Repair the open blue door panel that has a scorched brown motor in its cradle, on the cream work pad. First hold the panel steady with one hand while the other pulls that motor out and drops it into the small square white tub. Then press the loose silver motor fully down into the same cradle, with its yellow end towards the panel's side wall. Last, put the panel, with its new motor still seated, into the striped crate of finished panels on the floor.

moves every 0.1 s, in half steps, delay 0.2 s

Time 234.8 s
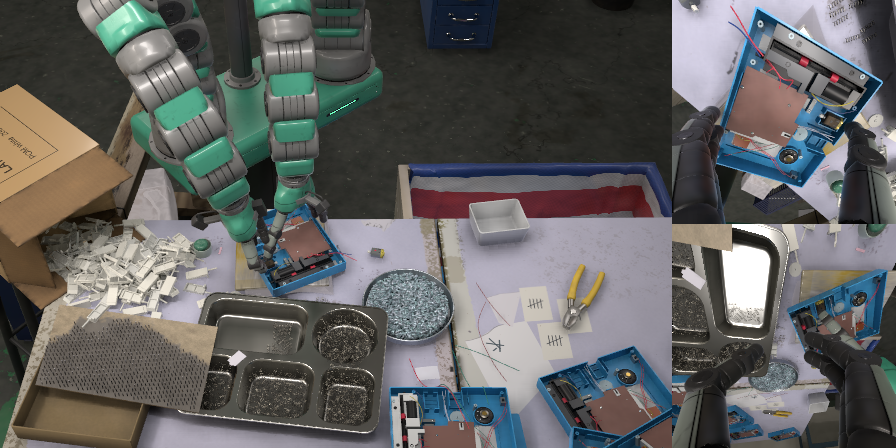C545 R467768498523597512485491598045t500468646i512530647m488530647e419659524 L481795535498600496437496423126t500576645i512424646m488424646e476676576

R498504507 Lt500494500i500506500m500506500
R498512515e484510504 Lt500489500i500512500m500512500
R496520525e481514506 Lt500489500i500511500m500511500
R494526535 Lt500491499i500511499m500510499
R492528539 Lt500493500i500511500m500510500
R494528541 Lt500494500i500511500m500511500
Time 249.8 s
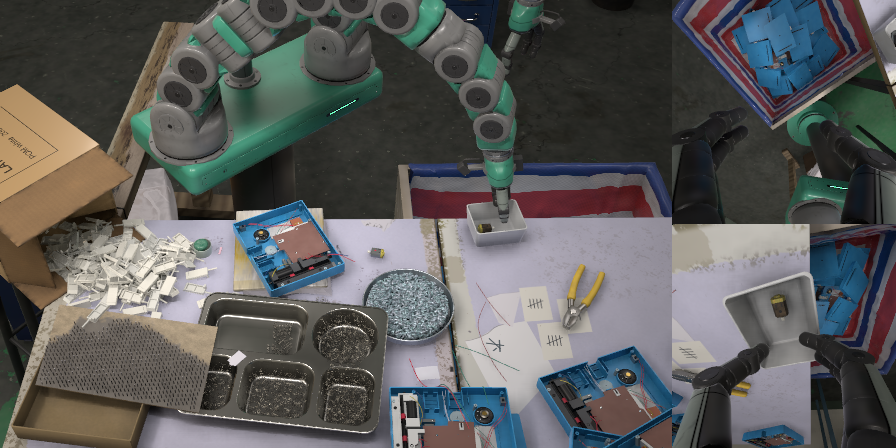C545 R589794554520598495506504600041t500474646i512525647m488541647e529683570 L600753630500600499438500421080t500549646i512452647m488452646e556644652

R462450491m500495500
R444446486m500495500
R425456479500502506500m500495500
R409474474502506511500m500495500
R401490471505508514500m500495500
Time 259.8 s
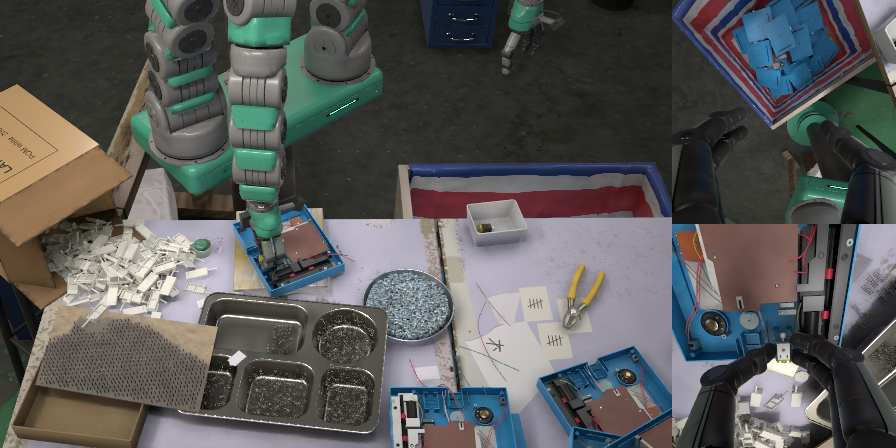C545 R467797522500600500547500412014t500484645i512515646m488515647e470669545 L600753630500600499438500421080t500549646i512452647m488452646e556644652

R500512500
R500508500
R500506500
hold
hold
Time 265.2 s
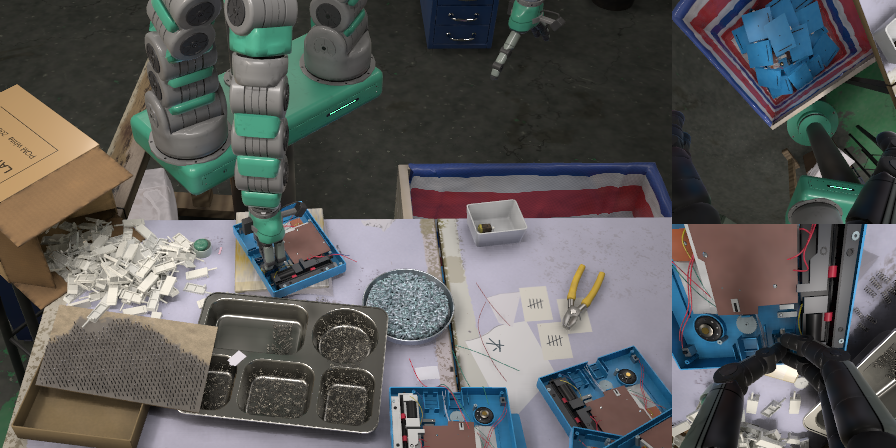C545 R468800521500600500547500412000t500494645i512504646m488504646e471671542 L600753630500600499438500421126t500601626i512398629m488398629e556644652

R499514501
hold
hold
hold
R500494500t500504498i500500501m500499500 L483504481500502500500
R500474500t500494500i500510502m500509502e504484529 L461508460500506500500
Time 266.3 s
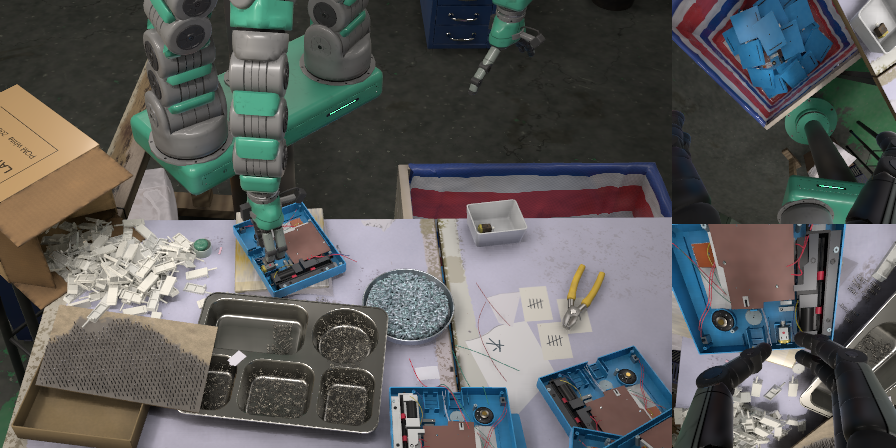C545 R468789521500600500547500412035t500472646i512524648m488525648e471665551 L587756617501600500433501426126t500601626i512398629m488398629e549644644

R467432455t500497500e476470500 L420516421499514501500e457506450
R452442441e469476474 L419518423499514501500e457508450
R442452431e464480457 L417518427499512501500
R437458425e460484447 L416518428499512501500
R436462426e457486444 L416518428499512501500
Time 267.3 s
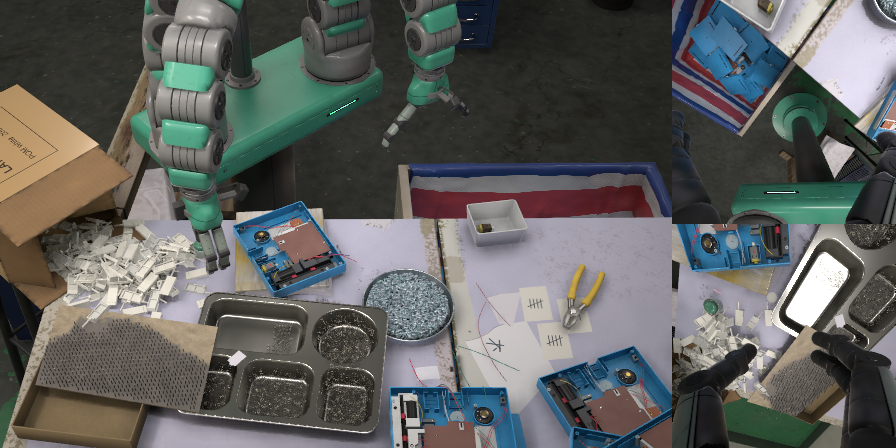C545 R444761492500600501547501412060t500461646i512538647m488538647e456653542 L545765579501600501419501442126t500601626i512398629m488398629e523648615

R464480460 L410518436499506501500
R483488475 L411518438499506501500
R493494490 L410518436499506501500
L410518436499506501500
L408520438
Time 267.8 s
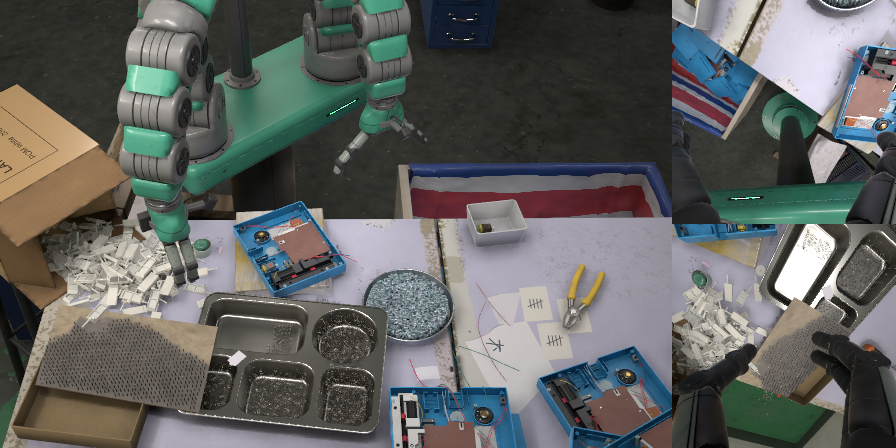C545 R434756480500600500547500412060t500461646i512538647m488538647e447651532 L521770562501600501416501446126t500601626i512398629m488398629e507652602

L409520439497504503500
L410518436497506503500
L410522436497508503500e451528455
L414530441499506501500e453532454
L423538445499504501500
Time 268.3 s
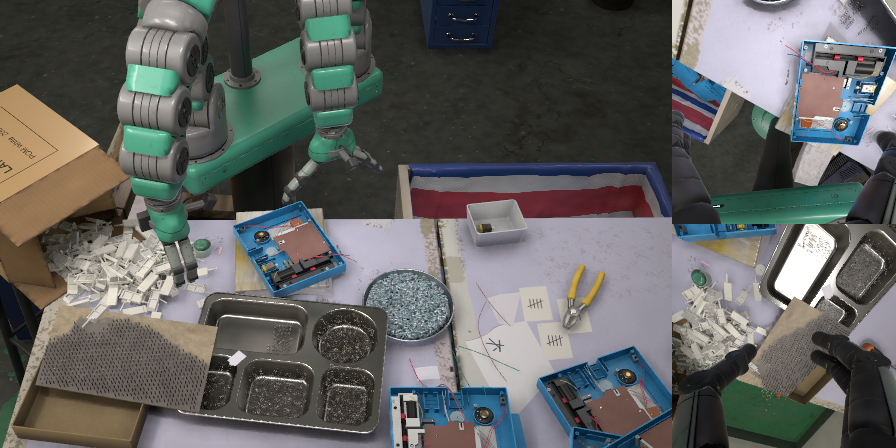C545 R434756480500600500547500412060t500461646i512538647m488538647e447651532 L497775546501600501413501450126t500601626i512398629m488398629e489659590

L437548455
L455562465
L470568473497500503500
L483560481
L489540488
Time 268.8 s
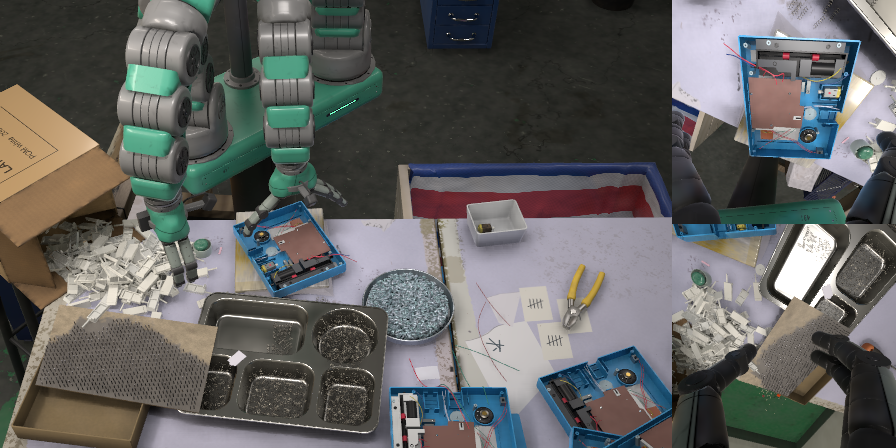C545 R434756480500600500547500412060t500461646i512538647m488538647e447651532 L481787535501600501412501453126t500601626i512398629m488398629e477669578

L495522494
hold
hold
hold
L499510499t500499501i500501501m500501501
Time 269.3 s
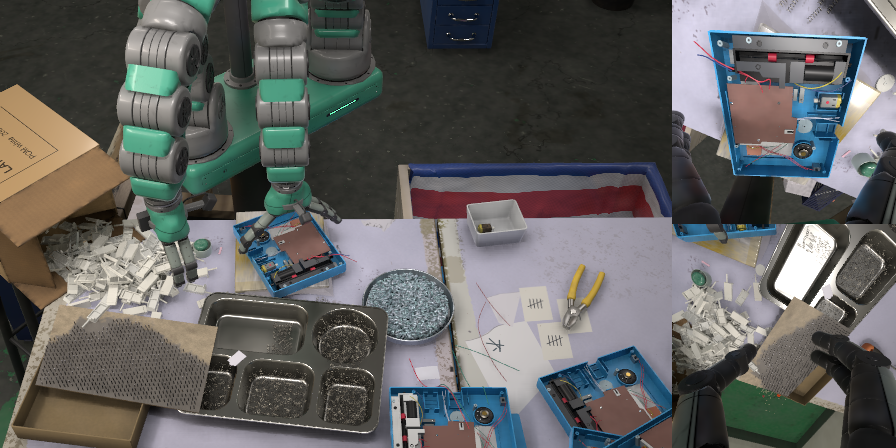C545 R434756480500600500547500412060t500461646i512538647m488538647e447651532 L479795532500600500412500453126t500601626i512398629m488398629e476676573

L499520499t500496504i500503503m500503503
L500530497t500499501i500501500m500501500
L500534497t500495504i500504503m500504503
L500534497t500501500i500501500m500501500
L500530500
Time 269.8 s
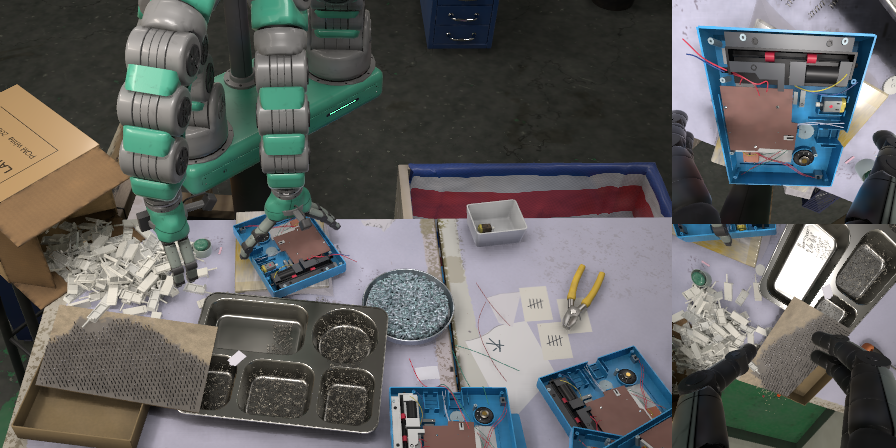C545 R434756480500600500547500412060t500461646i512538647m488538647e447651532 L478799532500600500412500453126t500599628i512400630m488400630e476679571

L500524500t500502499
L500518500
L500510500
hold
hold
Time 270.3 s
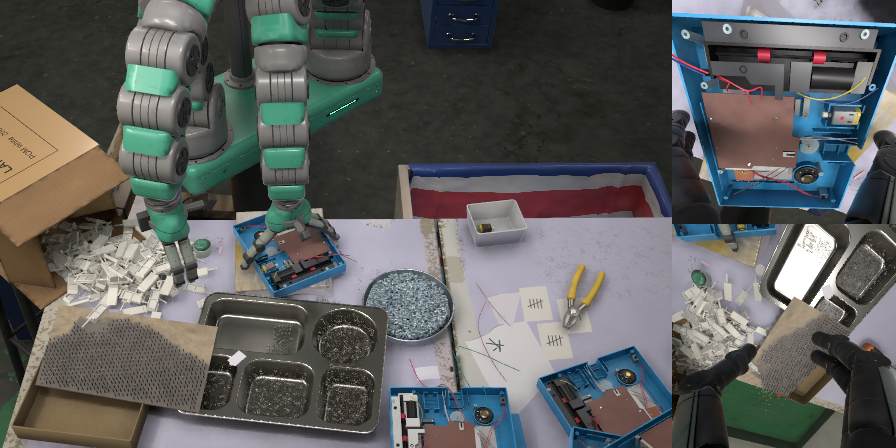C545 R434756480500600500547500412060t500461646i512538647m488538647e447651532 L478806532500600500412500453126t500599628i512402631m488401631e476684568

Lt500495504i500503502m500503502
Lt500490509i500509506m500509506
Lt500486510i500513508m500513508
Lt500486510i500511507m500511507
Lt500493504i500499499m500499499
Lt500485508i500505503m500505503
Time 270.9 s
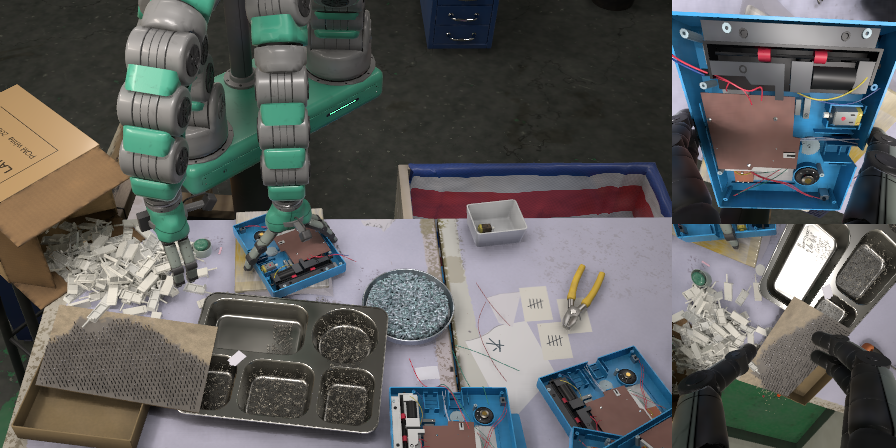C545 R434756480500600500547500412060t500461646i512538647m488538647e447651532 L478806532500600500412500453126t500591635i512408635m488408635e476684568

Lt500477510i500513507m500513507
Lt500475510i500518509m500518509
Li500519509
Lt500478509m500518509
hold
Li500518509
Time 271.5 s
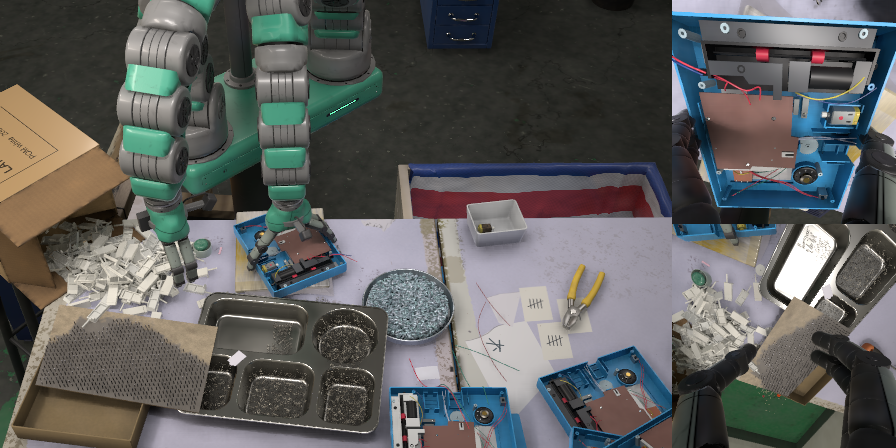C545 R434756480500600500547500412060t500461646i512538647m488538647e447651532 L478806532500600500412500453126t500587638i512408635m488408635e476684568

hold
L500498500
L500482500
L500462500
L501440501
L506426503t500479509i500519509m500518509
L522426515
L545438529500498500500
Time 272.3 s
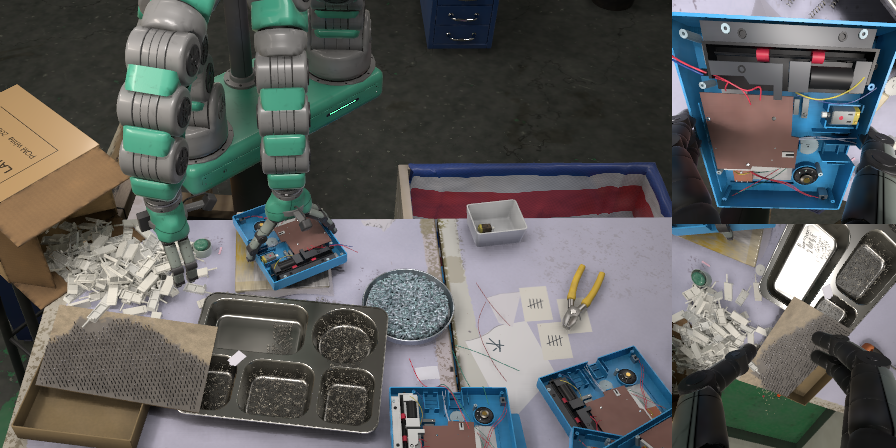C545 R434756480500600500547500412060t500461646i512538647m488538647e447651532 L479797532500600500412500453126t500586638i512408635m488408635e476679571

L567460544500494500500
L582482555503492500500
L589496562503492500500
L591498561501492499500t500480509i500520510m500519509
L589500562503492497500e568484530
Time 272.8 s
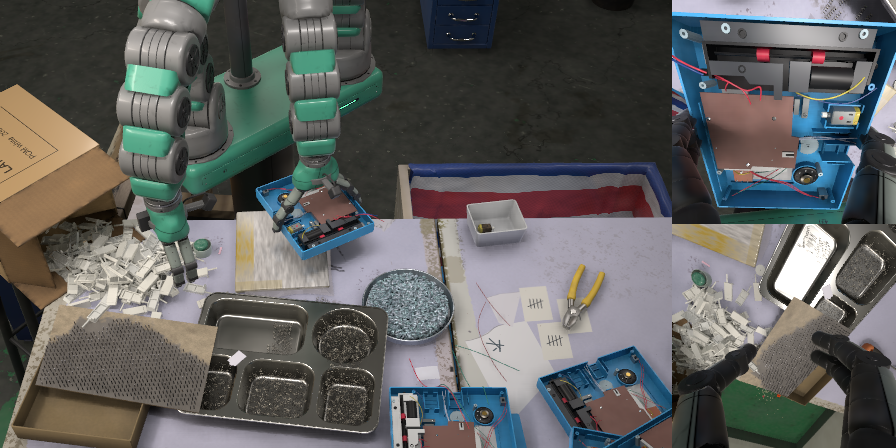C545 R434756480500600500547500412060t500461646i512538647m488538647e446651532 L494786542499600499414499449126t500587638i512409635m488409635e485668581

L591500561503492497500e569486529
L592500562501492499500
L592500562501492499500
L589500562501492499500
L589502565501490499500
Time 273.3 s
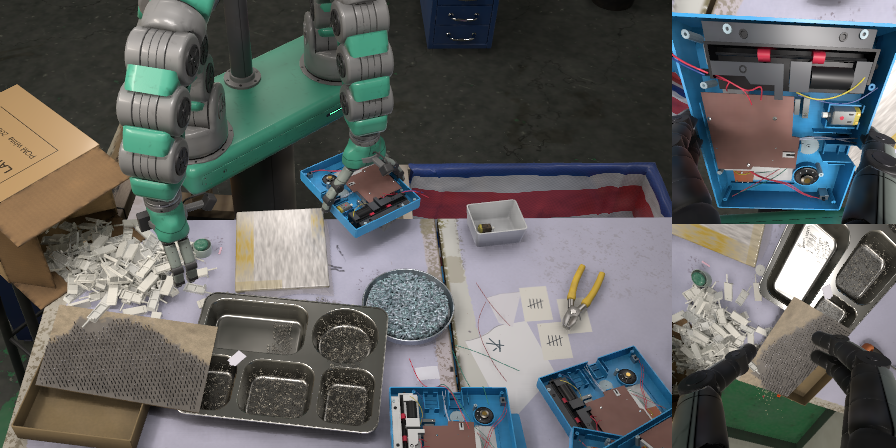C545 R434756480500600500547500412060t500461646i512538647m488538647e446651532 L520786559499600499418499443126t500587637i512409636m488410636e508662591

L589502565501490499500
L589502562501492499500t500480509
L589504562503492497500
L587504566503490497500
L586506568501488499500
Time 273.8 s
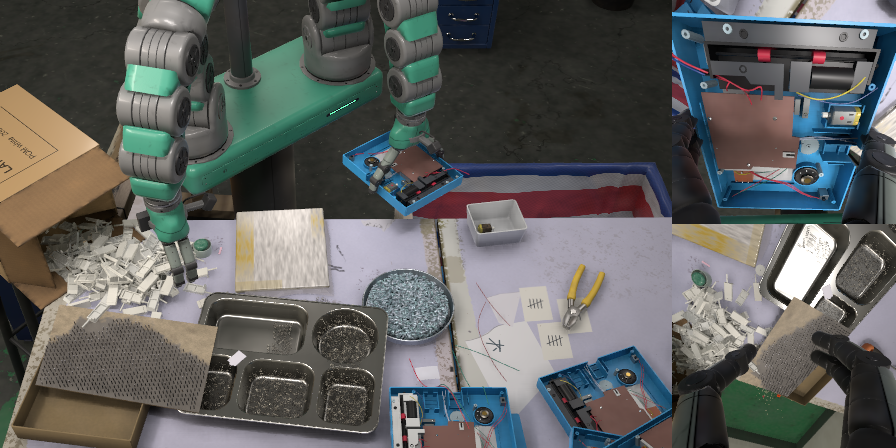C545 R434756480500600500547500412060t500461646i512538647m488538647e446651532 L540786574499600499422499437126t500588637i512410636m488410636e523661599

L586508568501488499500
L586508568501488499500
L585508569501488499500
L585510569501488499500e570508547
L585514569501486499500e571512546
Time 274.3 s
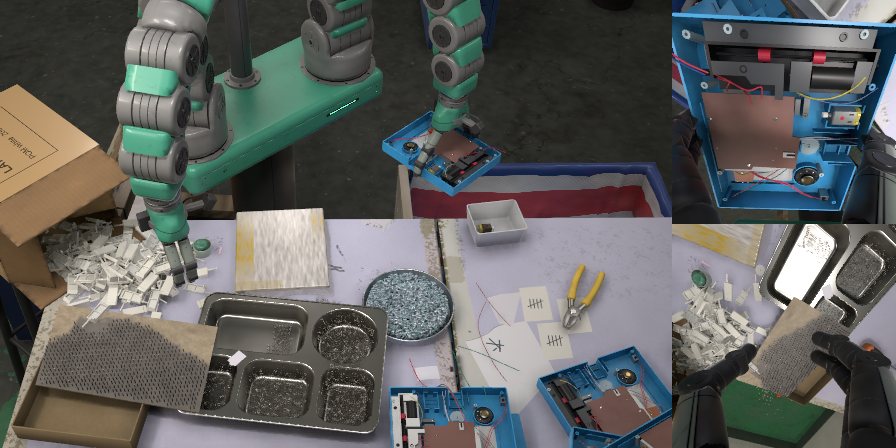C545 R434756480500600500547500412060t500461646i512538647m488538647e446651532 L563788591499600499429499429126t500588637i512410636m488410636e542662610

L583520568501486499500t500481509m500518509e570518542
L579530566500486497500e569524537
L573544563500484497500e572536532
L569558558503484497500e575548523
L560572551503486497500e576560515
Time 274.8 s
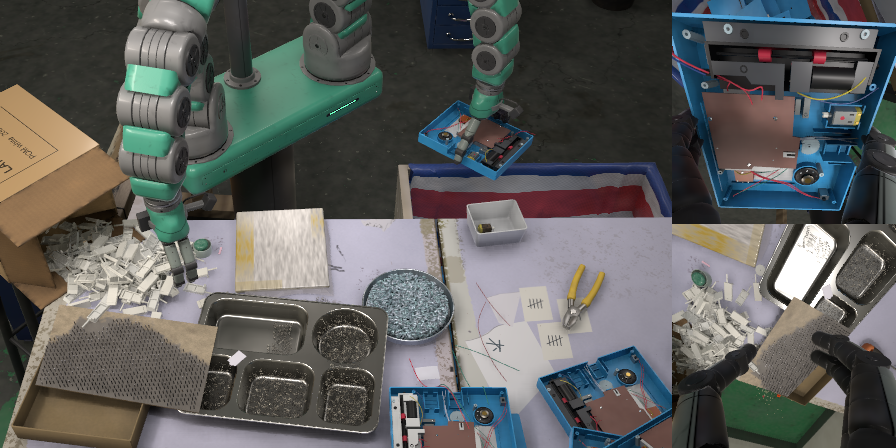C545 R434756480500600500547500412060t500461646i512538647m488538647e446651532 L584794608499600499438499421126t500588637i512410636m488410636e561665622

L550582543500488497500e573568509
L538594533500488497500e568580500
L529600525500490497500
L519604515499492496500
L511604509499492496500
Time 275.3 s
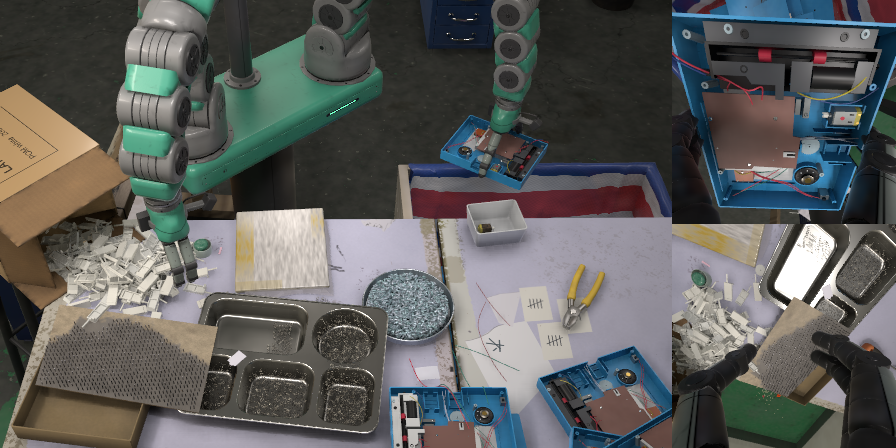C545 R434756480500600500547500412060t500461646i512538647m488538647e446651532 L597815619499600500448499415126t500588637i512410636m488410636e582681627

L507608505499492496500
L503608503500492497500
L504606502499492496500
L501608501499492496500
L503608500499492496500
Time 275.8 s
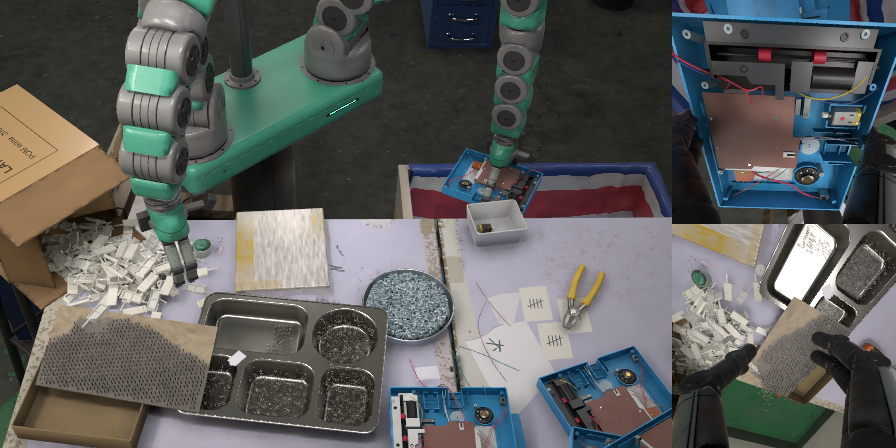C545 R434756480500600500547500412060t500461646i512538647m488538647e446651532 L600842621500600499454500411126t500589637i512410636m488410636e596707623

L499608501500492497500
L499608501500492497500
L501602501497492497500
L501584501497494497500
L500560503
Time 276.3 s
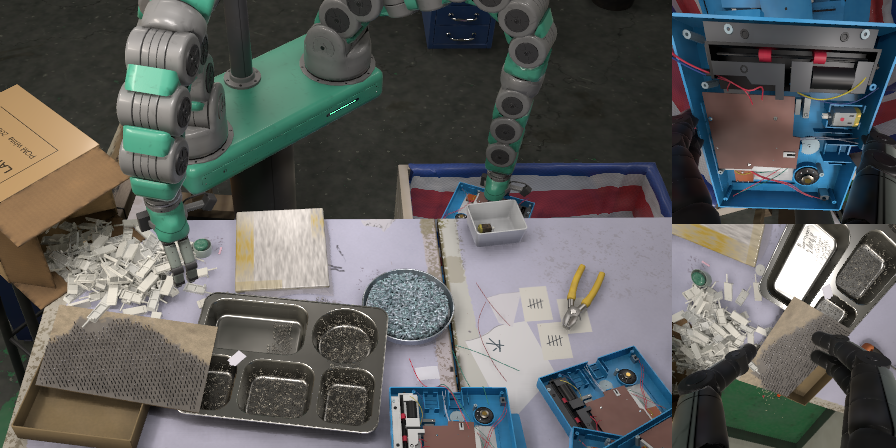C545 R434756480500600500547500412060t500461646i512538647m488538647e446651532 L601870620502600499460500408126t500589637i512410636m488410636e604735619

L500530500500498497500t500481509i500520510m500518509
hold
hold
hold
L499524501
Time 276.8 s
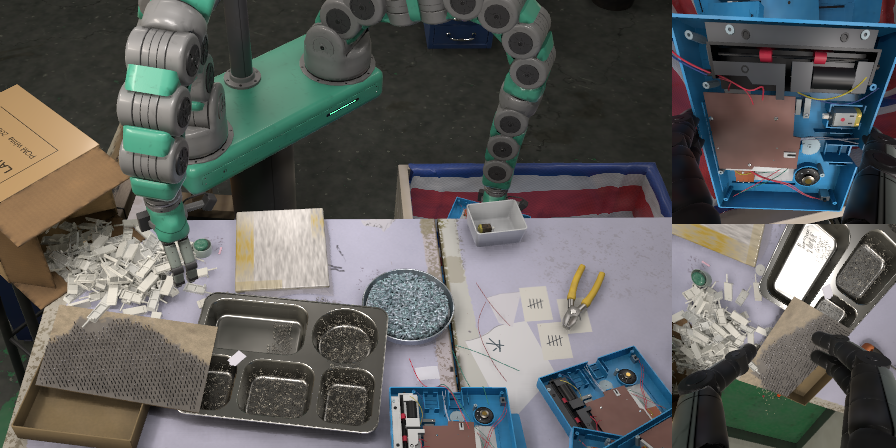C545 R434756480500600500547500412060t500461646i512538647m488538647e446651532 L602881621503600499463500407126t500589636i512411637m488411637e606748620

L499550501
L500576500
L501588499
L496598501
L500596500i500518508m500517508
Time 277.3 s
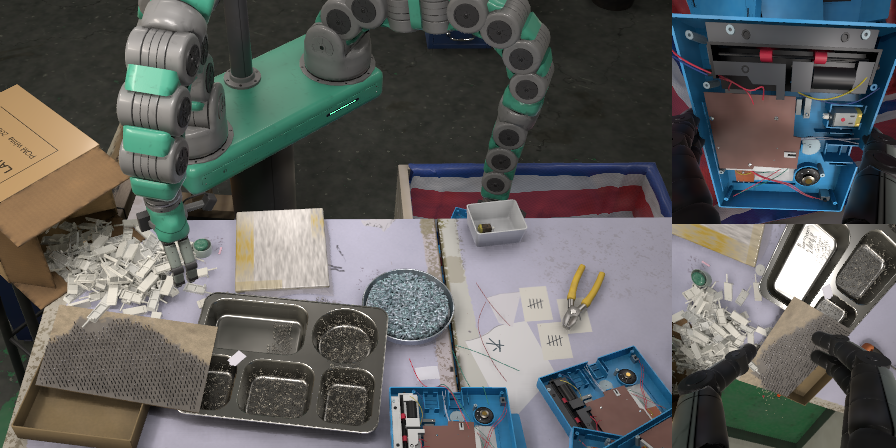C545 R434756480500600500547500412060t500461646i512538647m488538647e446651532 L602893620503600499462500407126t500589636i512411637m488411637e607758619

L497598503
L500598500
L497598500
L500594500
L500576500
